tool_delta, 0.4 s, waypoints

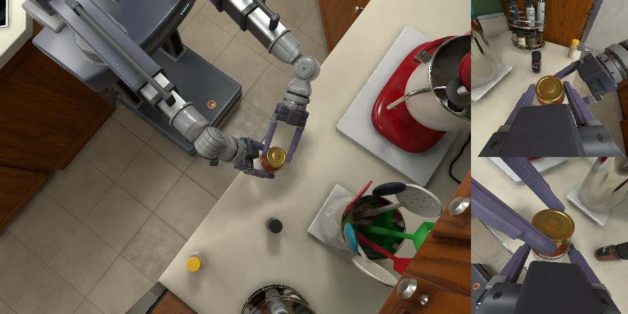R 101 899 129, 68 73 -11, 2 -17 -99, 69. L 116 836 143, -27 46 -84, -96 -19 21, 58. Camera 1887, 0 99 16, 100 0 0

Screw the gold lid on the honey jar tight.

R501498502531505481490 L500499501475496526491
